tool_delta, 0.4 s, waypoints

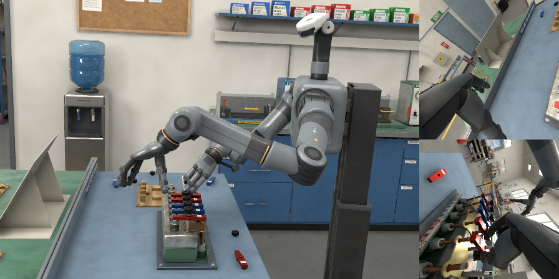R -41 557 1597, -62 78 -12, -10 -22 -97, 14, tips 17 26 123, 25 67 125, 6 44 73, -13 40 65. L -155 450 1316, -7 99 -15, 92 1 -38, 96, tips 17 13 122, 29 -106 123, 6 -107 125, -18 -107 121. Base. Camera 719, 1 23 97, 100 -5 0

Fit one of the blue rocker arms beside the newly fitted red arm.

R475494461503499505500t500500500i500500500m500499502r500500501 L500500500 B500500500
